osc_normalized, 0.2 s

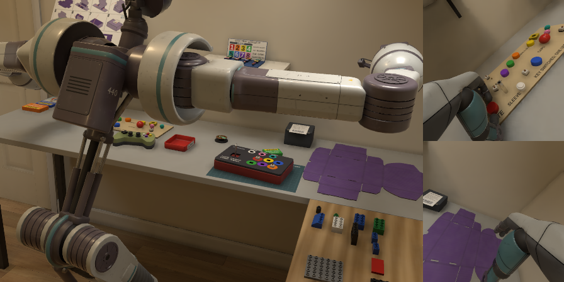R 713 -635 282, 0 1 -100, 99 -16 0, 119, tips 21 -14 152, 30 130 154, 6 130 155. L 647 718 7, 1 -1 -100, -99 16 -1, 21, tips 25 -29 133, 25 -87 134, 9 -54 93. Base. Camera -881 -785 729, 83 43 -36, 48 -88 5

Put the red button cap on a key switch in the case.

[0.000, 0.000, 0.000, 0.000, 0.000, 0.000, -1.00, 0.000, 0.000, 0.000, 0.000, 0.000, 0.000, 0.000, 0.000, 0.000, 0.000, 0.000, 0.000, 0.000, 0.000, 0.000, 0.69, -0.006, -0.014, -0.005, 0.001, 0.024, 0.003, 0.000, 0.000, 0.000, 0.000, 0.000, 0.000]
